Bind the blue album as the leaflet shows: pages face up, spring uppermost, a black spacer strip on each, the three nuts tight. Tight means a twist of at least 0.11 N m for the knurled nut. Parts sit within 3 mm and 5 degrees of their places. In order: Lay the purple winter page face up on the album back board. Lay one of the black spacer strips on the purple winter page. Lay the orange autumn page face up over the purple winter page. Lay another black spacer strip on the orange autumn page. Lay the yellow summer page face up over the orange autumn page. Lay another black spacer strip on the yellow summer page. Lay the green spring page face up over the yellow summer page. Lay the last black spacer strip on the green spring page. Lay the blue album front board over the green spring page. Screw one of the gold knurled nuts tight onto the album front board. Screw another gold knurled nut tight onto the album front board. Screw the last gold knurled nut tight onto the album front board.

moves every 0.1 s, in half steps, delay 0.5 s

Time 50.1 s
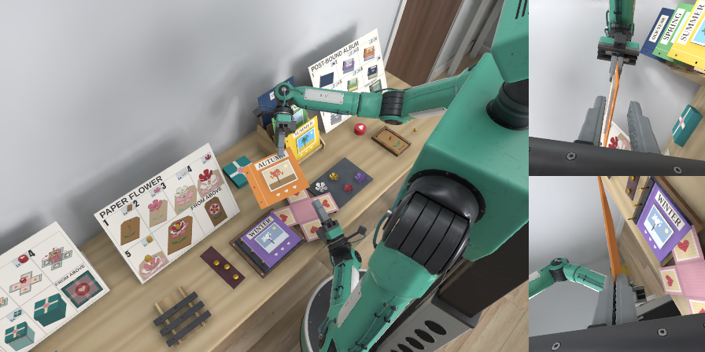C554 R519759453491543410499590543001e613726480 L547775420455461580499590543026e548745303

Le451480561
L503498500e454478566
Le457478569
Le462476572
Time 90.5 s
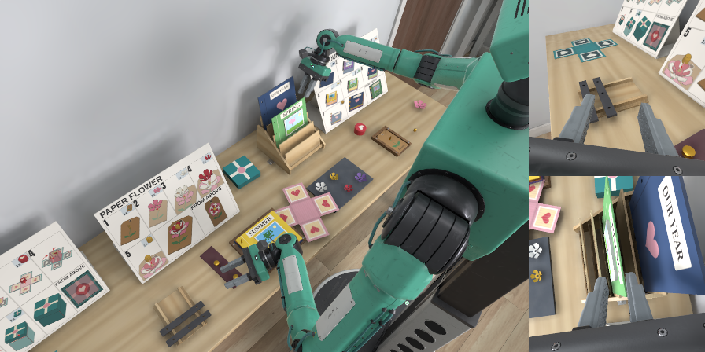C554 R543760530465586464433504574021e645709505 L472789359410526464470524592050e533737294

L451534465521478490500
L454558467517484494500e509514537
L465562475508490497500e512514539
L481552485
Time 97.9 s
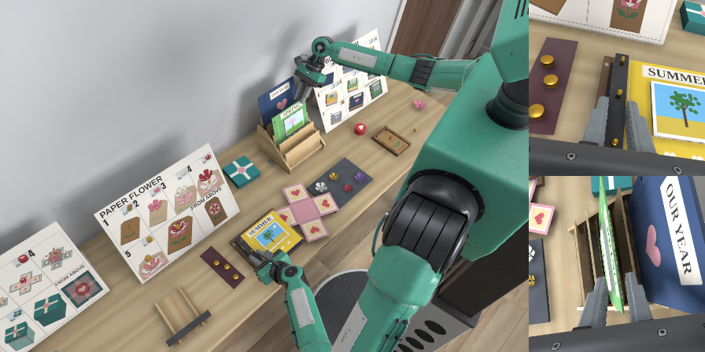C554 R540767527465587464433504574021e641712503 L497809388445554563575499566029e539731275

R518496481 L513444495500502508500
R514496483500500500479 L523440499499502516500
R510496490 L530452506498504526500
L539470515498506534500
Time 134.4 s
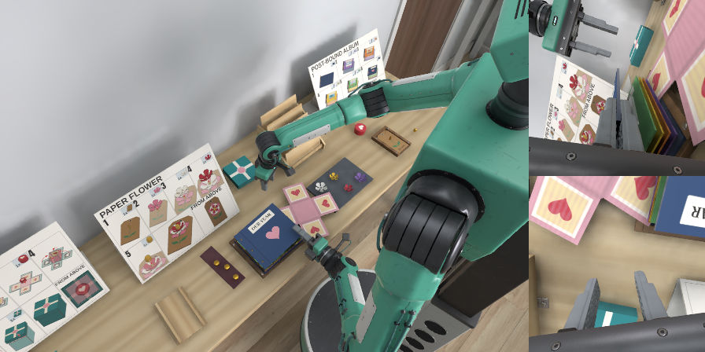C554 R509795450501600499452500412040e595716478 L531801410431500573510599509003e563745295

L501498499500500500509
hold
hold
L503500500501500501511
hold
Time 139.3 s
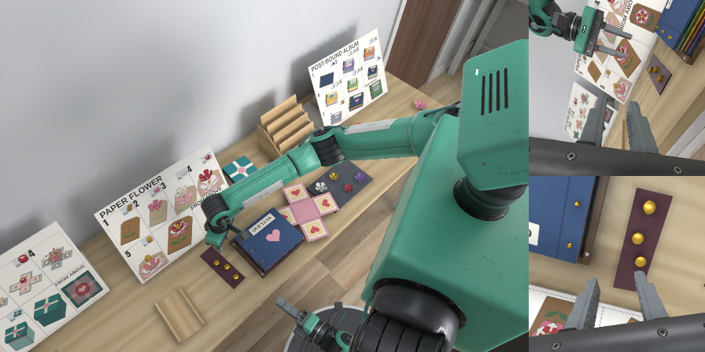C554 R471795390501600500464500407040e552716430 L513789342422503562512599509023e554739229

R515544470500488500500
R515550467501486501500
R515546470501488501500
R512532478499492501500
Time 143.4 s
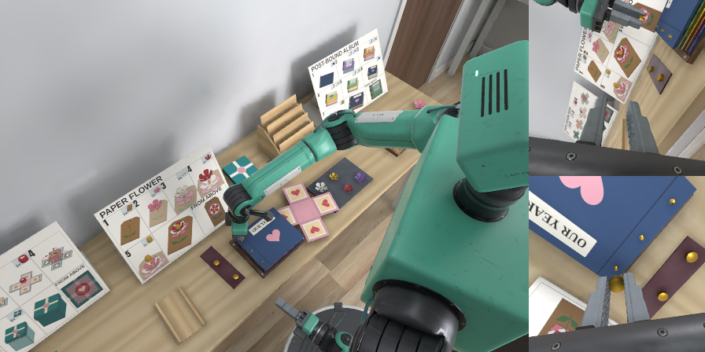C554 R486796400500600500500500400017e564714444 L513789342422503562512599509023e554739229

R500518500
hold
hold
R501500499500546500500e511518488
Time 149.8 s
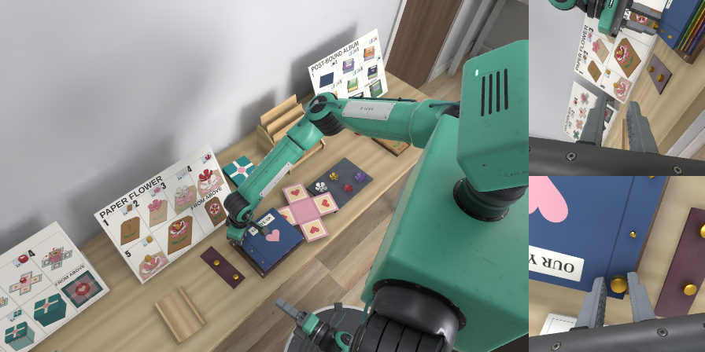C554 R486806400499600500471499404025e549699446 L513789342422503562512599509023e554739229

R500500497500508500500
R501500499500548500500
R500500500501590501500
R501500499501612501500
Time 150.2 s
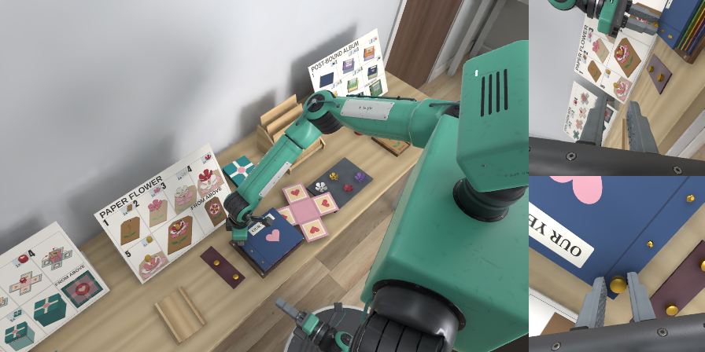C554 R485806400500600500500500400025e548697445 L513789342422503562512599509023e554739229

R501500499500616503500
R501500499499616501500
R501500499499616501500
R501500499500618503500
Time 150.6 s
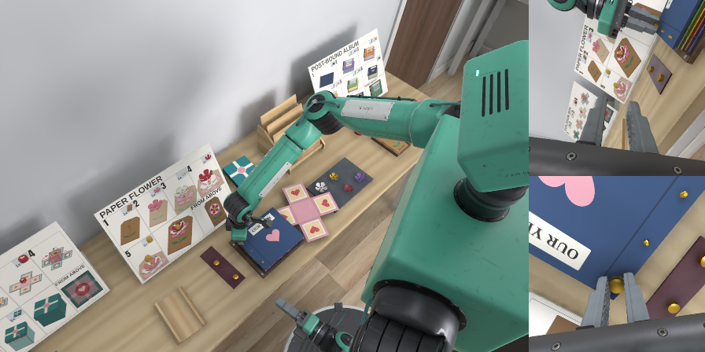C554 R485806399500600500495500400017e548698445 L514788342422503562512599509023e554739229

R501500499500616503500
R501500499500614503500
R501500499499616501500
R501500499499618501500
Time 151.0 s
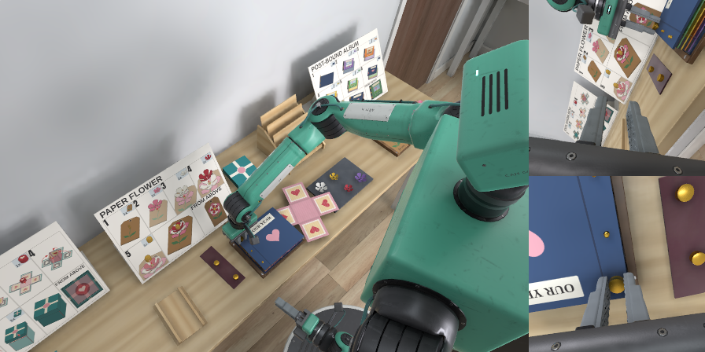C554 R485806399500600500419500441017e552702445 L513789342422503562512599509023e554739229

R501500499500618503500
R501500499501616501500
R501500499501614501500
R501500499500616503500
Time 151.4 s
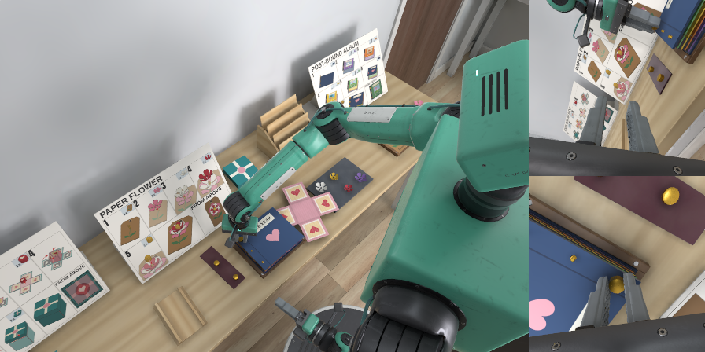C554 R485806400500600500401500511017e556707444 L513788342422503562512599509023e554739229

R501500499500616503500
R501500499500616503500
R500500497500616500500e520536473
R501500496499618501500
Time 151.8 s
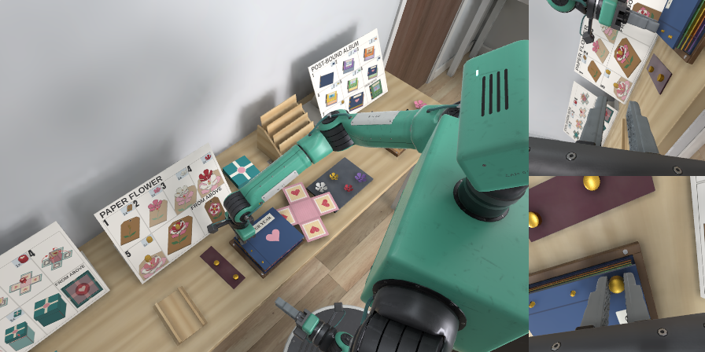C554 R485806400500600500442500581017e560713442 L513788342422503562512599509023e554739229

R501500496499616501500
R503500497499616501500
R500500497500616500500
R500500497501616501500
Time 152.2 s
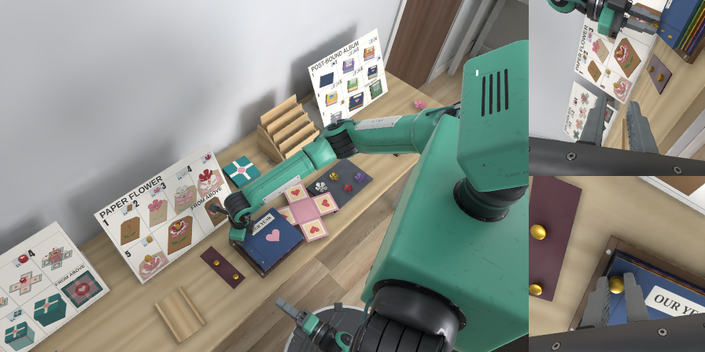C554 R485806400499600500531500595017e565719439 L513788342422503562512599509023e554739229

R500500497500616503500
R501500496499616501500
R501500496499608501510
R501500496499568501508
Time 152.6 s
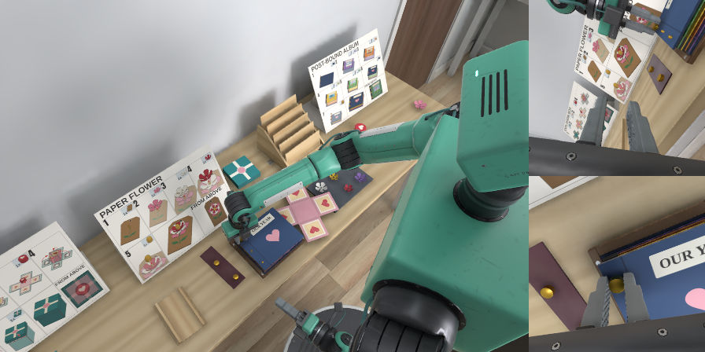C554 R485806400500600500592500540017e569726433 L513788342422503562512599509023e554739229

R503500497500520500500
R501498501500462500500
R501498501500418500500
R501498501500396500500
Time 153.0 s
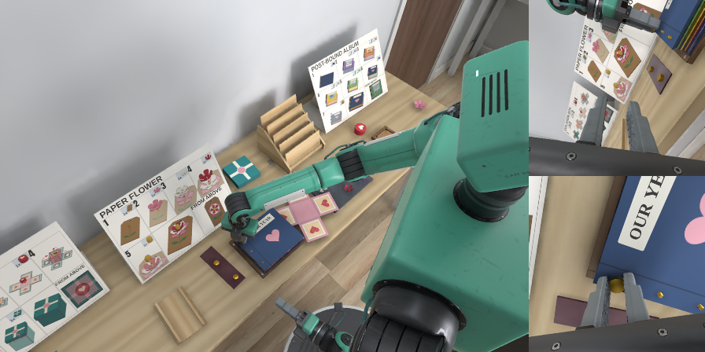C554 R485806400500600500595500468017e573732426 L513789342422503562512599509023e554739229

R501498499500392500500
R503498500500392500500
R501498499500392500500
R501498501501392499500
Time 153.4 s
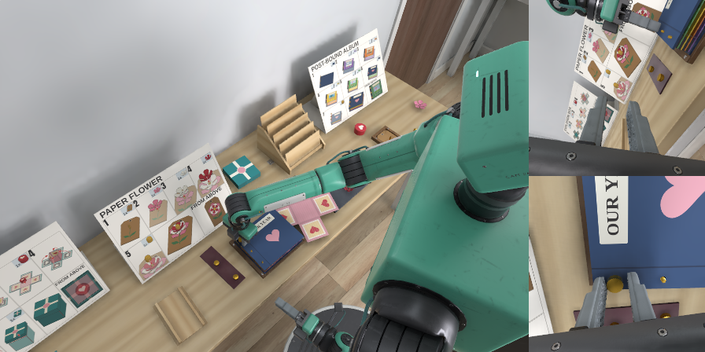C554 R486807399500600500577500436025e574734424 L513788342422503562512599509023e554739229

R501498501501394499500
R503498500499392499500
R503498500499392499500
R501498501500392500500
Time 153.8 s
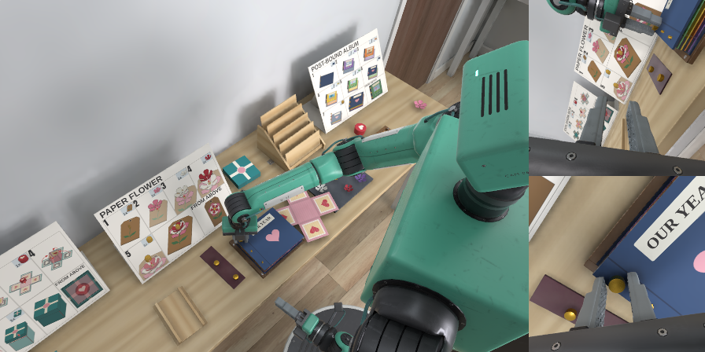C554 R485807399500600500599501514025e570728431 L513789342422503562512599509023e554739229

R503498500500394500500
R501498499499392499500
R501498499499392499500
R500498500500392500500
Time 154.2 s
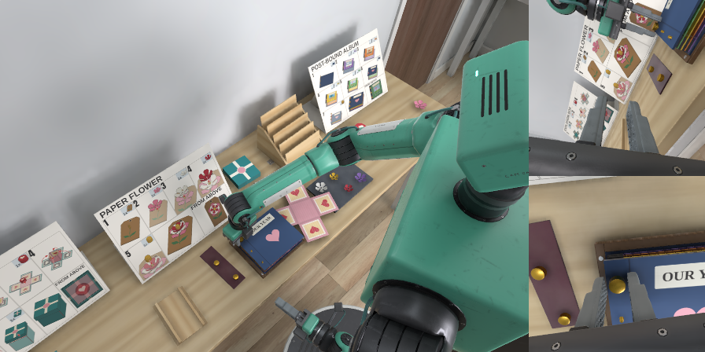C554 R485807399500600500561500579025e566722437 L513789342422503562512599509023e554739229

R503498500500394500500
R503496500501392499500
R501498499501392499500
R501498499499392499500
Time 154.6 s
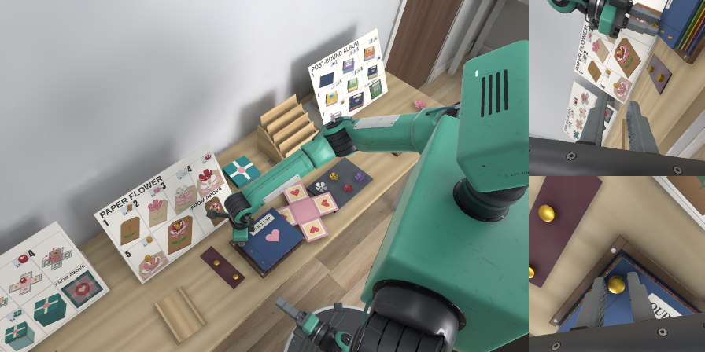C554 R486807400499600500497500600025e562716441 L513789342422503562512599509023e554739229

R500498500499394499500
R501496501500394500500
R501498499500392500500
R503498500501392499500
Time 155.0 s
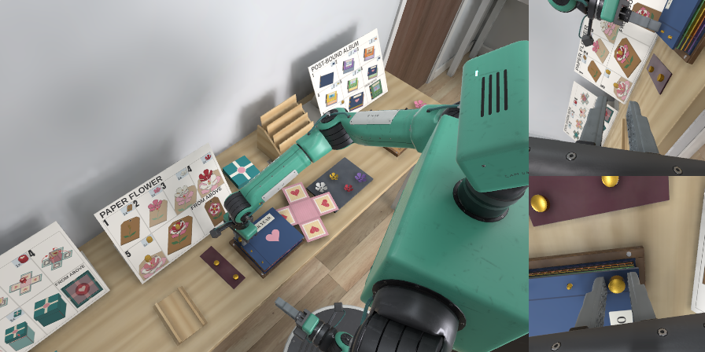C554 R485807400499600500428500569025e558711443 L513789342422503562512599509023e554739229

R503498500501392499500
R503498500500392497500
R500498500499392499500
R500498500500392500500
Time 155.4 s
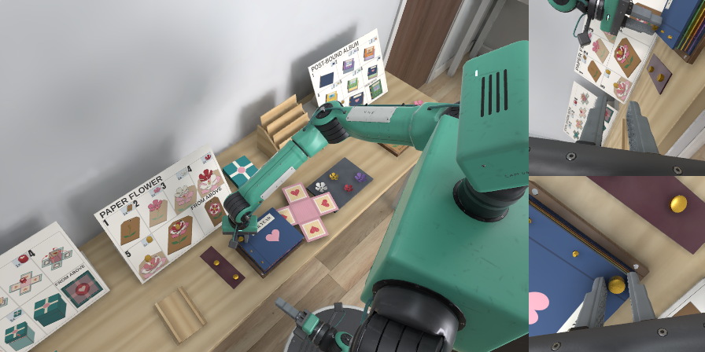C554 R485807399500600500400500499025e554705445 L513789342422503562512599509023e554739229

R501498499500400500500
R501498499501434499500
hold
R503498500500496500500
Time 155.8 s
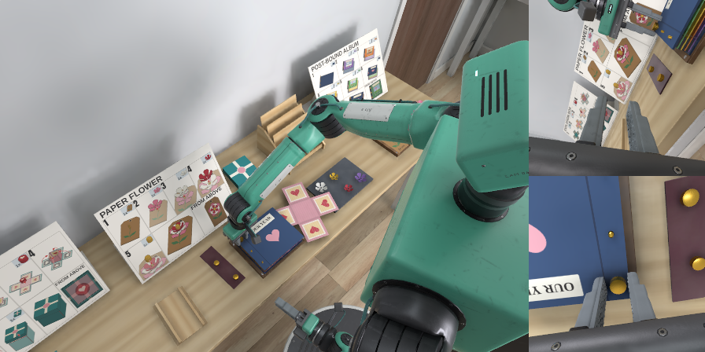C554 R486807399499600500430500429025e550701445 L513789342422503562512599509023e554739229

hold
hold
R503498500500502500475
hold
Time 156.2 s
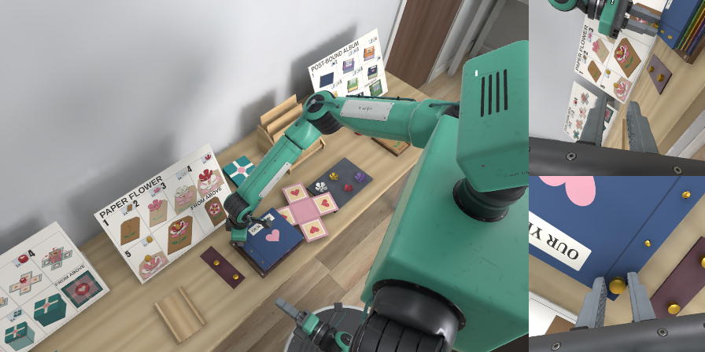C554 R485807399499600500498500400025e547697445 L513789342422503562512599509023e554739229

R501496499500500500500
hold
R500496500500508500500
R500496500500546500500
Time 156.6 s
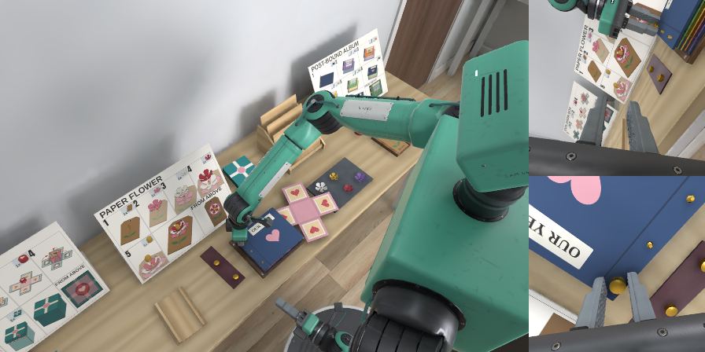C554 R485807399500600500500500400025e547697445 L513788342422503562512599509023e554739229

R500496500501588501500
R500496500500612503500
R500498500500616503500
R500498500500616503500
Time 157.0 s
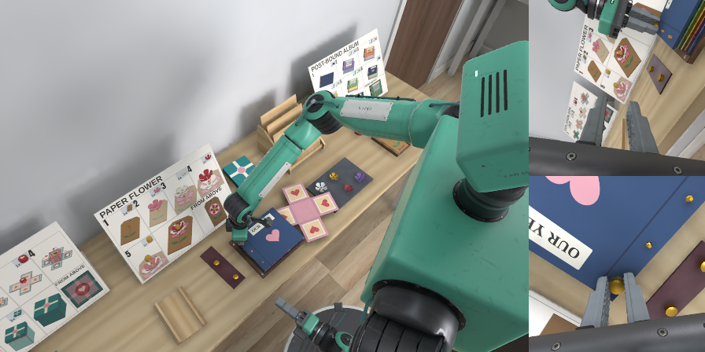C554 R485807399500600500500500400017e547697445 L513789342422503562512599509023e554739229

R500498500500618503500
R500498500499616501500
R501498499499616501500
R501498499500614503500
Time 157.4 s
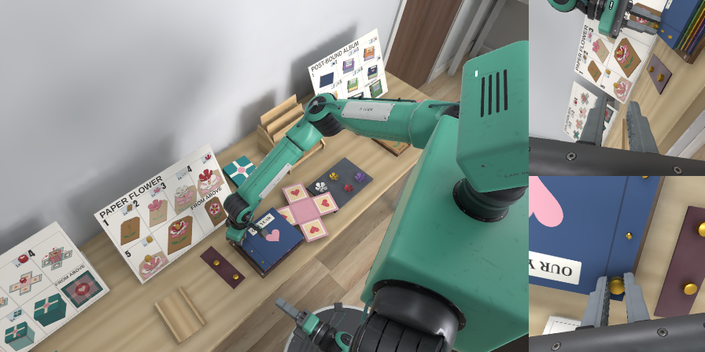C554 R485807399500600500449500414017e550700445 L513788342422503562512599509023e554739229

R501498499501616501500
R501498499501616501500
R501498499500616503500
R501498499500616503500
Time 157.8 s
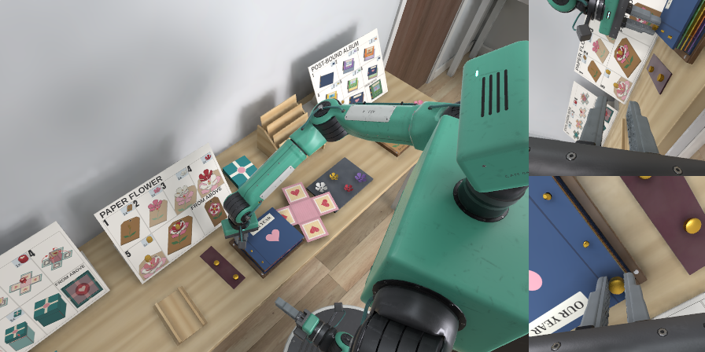C554 R485807399500600500402500480017e553705444 L513789342422503562512599509023e554739229

R501498499500618503500
R501498499501616501500e524534481
R501498499501616501500
R503498497501616501500
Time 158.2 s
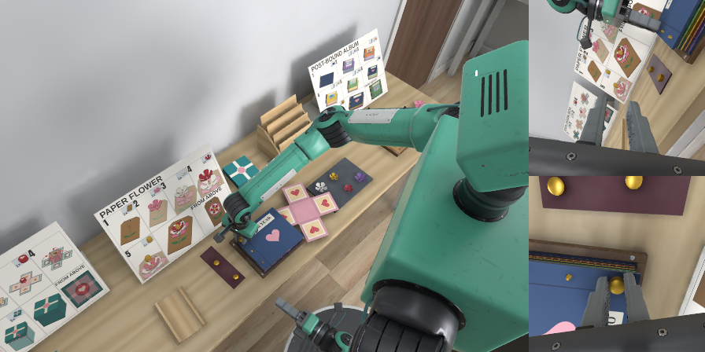C554 R485807399500600500419500559017e557710443 L513789342422503562512599509023e554739229

R503498497500616503500
R503498497499618501500
R503498497499614501500
R500498497499614501500
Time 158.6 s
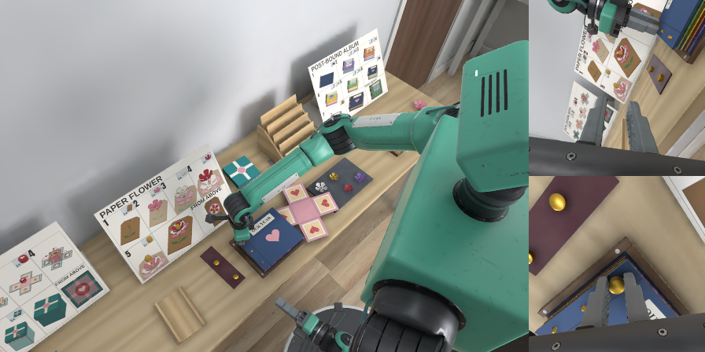C554 R485807400500600500480500598017e562716440 L513788342422503562512599509023e554739229

R500498497500616500500
R500498497500616503500
R501498496500616503500
R501498496499616501500
